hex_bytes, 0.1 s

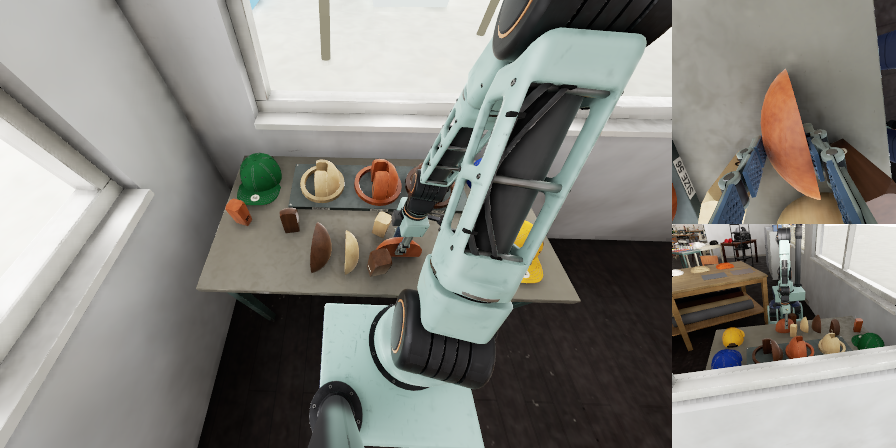R 208 662 342, 0 100 0, -1 0 -100, 46. Base. Camera 731, 0 85 53, 100 0 0

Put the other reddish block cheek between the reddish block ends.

8007FE6F7800800800C34800800800
